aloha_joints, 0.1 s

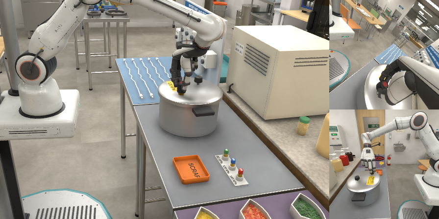R joints 11 32 79 -3 108 -159, 606 2 221, 0 0 -100, -30 96 0, 26, tips 23 44 176, 34 89 178, 9 94 178, -15 61 79, -31 60 72. Torso joints 521. Base. Camera 333 -1185 735, 15 87 -46, 99 -15 5
[0.193, 0.552, 1.381, -0.047, 1.884, -2.777, 0.19, 0.023, 0.044, 0.176, 0.034, 0.089, 0.178, 0.009, 0.094, 0.178, -0.015, 0.061, 0.079, -0.031, 0.060, 0.072, 0.521, 0.000, 0.000, 0.000]

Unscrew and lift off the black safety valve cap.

[0.202, 0.529, 1.415, 0.009, 1.819, -2.691, 0.20, 0.022, 0.043, 0.176, 0.034, 0.090, 0.178, 0.009, 0.094, 0.178, -0.015, 0.061, 0.079, -0.031, 0.060, 0.072, 0.521, 0.000, 0.000, 0.000]
